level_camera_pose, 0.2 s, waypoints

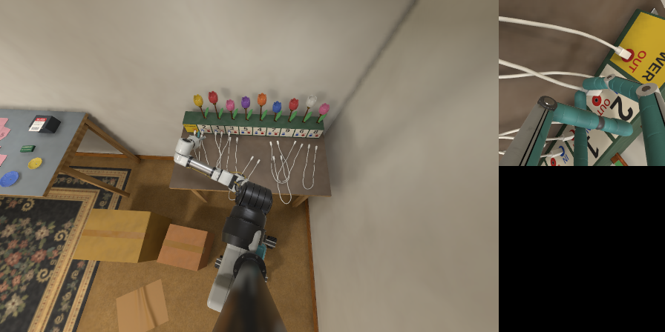R -338 1079 679, 5 77 64, 5 -64 77, 35, tips 0 54 154, 8 3 198, -9 3 199. Base. Head -72 66. Camera 1992, 0 92 40, 100 0 0
R415770420505577564505436577035t500500500i500500500m500500500 B500500500 E500500

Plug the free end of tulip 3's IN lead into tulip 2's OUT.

R424773426507577564509436576021t500499500i489498496m509499497 E498500
